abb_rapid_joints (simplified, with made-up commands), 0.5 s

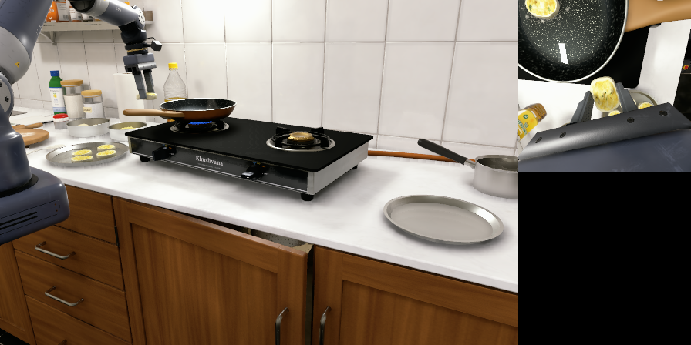R joints -23 53 48 -8 78 -87, 621 212 1067, 5 -12 -99, -93 -37 0, 43. Torso joints 590. Base. Camera -217 -835 1242, 76 56 -33, 59 -81 -1
MoveAbsJ [-23.5,53.4,48.3,-7.8,78.4,-86.9], v10, fine, tool0;
g_MoveTo 43.3;
Set_torso [590.1];
Set_base [0.0,0.0,0.0];

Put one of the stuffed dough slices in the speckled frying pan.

MoveAbsJ [-10.8,54.4,46.0,-7.2,76.1,-113.4], v300, fine, tool0;
g_MoveTo 43.2;
Set_base [0.0,0.1,0.0];
